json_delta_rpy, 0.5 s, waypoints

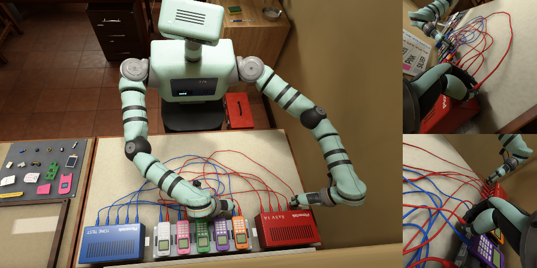R 577 81 53, 0 0 -100, 0 100 0, 5, tips 12 29 104, 20 47 105, 6 47 105. L 579 371 53, 0 0 -100, 0 100 0, 5, tips 13 -30 104, 21 -48 106, 5 -48 105. Base. Camera 740 -46 892, -51 8 -86, 9 100 4

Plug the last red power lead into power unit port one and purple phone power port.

{"right": {"position": {"x": 1.7, "y": -1.7, "z": 0.4}, "grip": 0.00, "thumb": {"thumb_x": 1.5, "thumb_y": 16.0, "thumb_z": -5.8}, "index": {"index_x": -1.2, "index_y": -6.6, "index_z": -2.6}, "middle": {"middle_x": -1.2, "middle_y": -8.9, "middle_z": -4.3}}, "left": {"position": {"x": 1.4, "y": -1.6, "z": 0.3}, "rotation": {"roll": 0.0, "pitch": 0.0, "yaw": -0.3}, "grip": 0.00, "thumb": {"thumb_x": 2.6, "thumb_y": -16.1, "thumb_z": -6.0}, "index": {"index_x": -2.3, "index_y": 9.4, "index_z": -3.7}, "middle": {"middle_x": 0.3, "middle_y": 6.2, "middle_z": -3.6}}, "base": {"forward": 0.1, "left": 0.0, "turn_left": 0.0}}
